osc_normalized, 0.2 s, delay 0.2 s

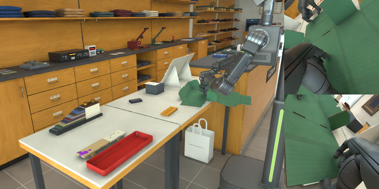R 508 -275 808, 12 18 -98, 50 84 21, 29, tips 11 10 91, 13 67 92, 5 37 62, -8 34 56, -18 33 50. L 412 -3 811, 0 2 -100, -41 91 2, 59, tips 13 8 103, 13 -90 103, 5 -37 62, -8 -34 56, -18 -33 50. Base. Camera -145 1663 1372, 54 -78 -31, -83 -56 -3

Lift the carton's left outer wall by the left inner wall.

[0.002, 0.002, -0.028, -0.002, -0.001, -0.005, 0.32, 0.000, 0.000, 0.000, 0.000, 0.000, 0.000, 0.000, 0.000, 0.000, 0.000, 0.000, 0.000, 0.000, 0.000, 0.000, 0.000, 0.000, 0.000, 0.000, 0.000, 0.000, -0.46, 0.000, 0.000, 0.000, -0.006, 0.000, 0.000, 0.000, 0.000, 0.000, 0.000, 0.000, 0.000, 0.000, 0.000, 0.000, 0.000, 0.000, 0.000]
